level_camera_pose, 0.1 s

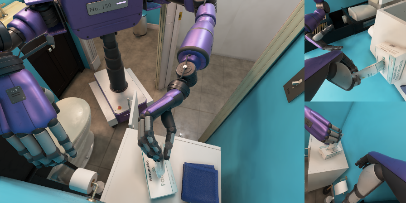R -313 541 241, 0 100 0, 52 0 -86, 168, tips 26 -18 216, 37 182 218, 7 183 219, -22 184 213, -49 181 180. L 52 591 172, 14 32 -94, 99 0 15, 9, tips 27 -63 217, 37 -101 219, 7 -97 218, -22 -93 212, -48 -98 191. Camera 1186, 3 82 57, 100 -3 0
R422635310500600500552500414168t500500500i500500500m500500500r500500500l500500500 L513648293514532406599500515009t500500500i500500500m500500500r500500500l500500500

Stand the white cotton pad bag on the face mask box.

L513650293514532406599500514001t501489497i499509497m500501500r500502499
